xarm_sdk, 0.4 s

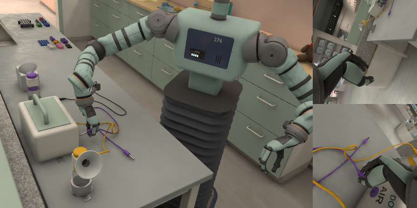R 463 -293 50, -12 -28 -95, 38 87 -31, 8, tips 13 29 104, 19 50 105, 4 50 105. L 432 339 150, 33 8 -94, -67 72 -17, 26, tips 13 -20 104, 18 -58 105, 3 -59 105. Base. Camera 1175 250 708, -80 -32 -51, -43 90 11
right.set_servo_cartesian([463.4, -292.9, 49.8, -162.1, -0.1, 156.4])
right.set_gripper_position(81)
right.move_thumb(13.0, 29.3, 103.9)
right.move_index(19.2, 49.6, 105.0)
right.move_middle(3.8, 49.5, 105.1)
left.set_servo_cartesian([432.1, 339.3, 150.4, -169.5, 16.8, -133.7])
left.set_gripper_position(270)
left.move_thumb(12.6, -20.3, 104.4)
left.move_index(17.5, -58.4, 105.1)
left.move_middle(3.5, -58.6, 105.0)
base.move(0.0, 0.0, 0.0)

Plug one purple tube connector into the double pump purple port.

right.set_servo_cartesian([462.8, -293.1, 49.8, -162.1, 0.1, 156.4])
right.set_gripper_position(0)
right.move_thumb(13.0, 44.6, 98.4)
right.move_index(17.7, 42.4, 102.5)
right.move_middle(3.8, 39.5, 100.1)
left.set_servo_cartesian([431.5, 339.4, 150.6, -169.5, 16.8, -133.7])
left.set_gripper_position(274)
left.move_thumb(12.5, -19.6, 104.0)
left.move_index(17.5, -58.1, 105.2)
left.move_middle(3.5, -58.7, 104.8)
base.move(0.2, -0.1, 0.0)
